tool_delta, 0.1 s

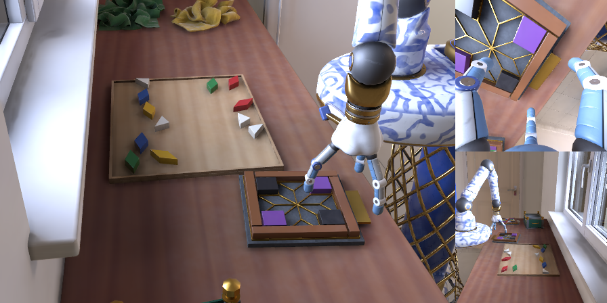R 244 602 825, -1 100 0, 100 1 5, 134, tips 0 -75 147, 64 37 147, -65 38 147. Base. Camera 667, 1 54 84, 100 -3 0

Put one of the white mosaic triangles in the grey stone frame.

R510489495500500510484t500509499i491495499m508495499 B500500500
